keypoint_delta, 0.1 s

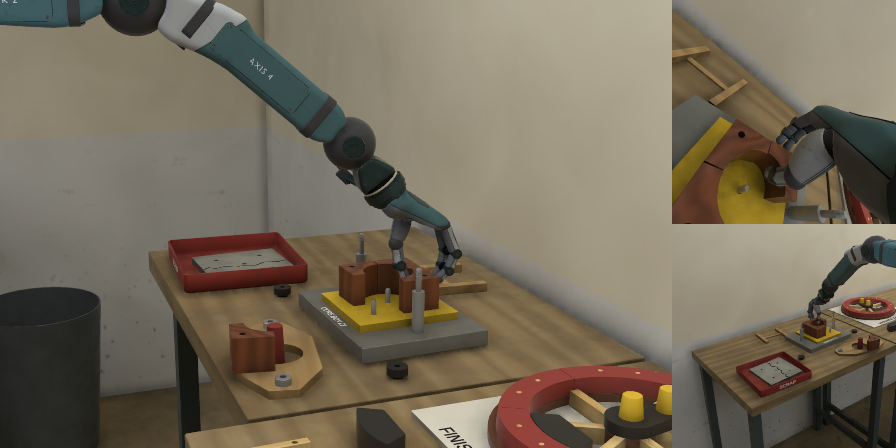R 130 426 1379, 1 100 -1, 98 -1 18, 37, tips 15 21 124, 23 73 125, 7 73 125. Base. Camera 1361, 0 24 97, 100 0 0

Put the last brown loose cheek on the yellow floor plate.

R494471498507501498498500497t500501500i500500500m500500500 B500500500
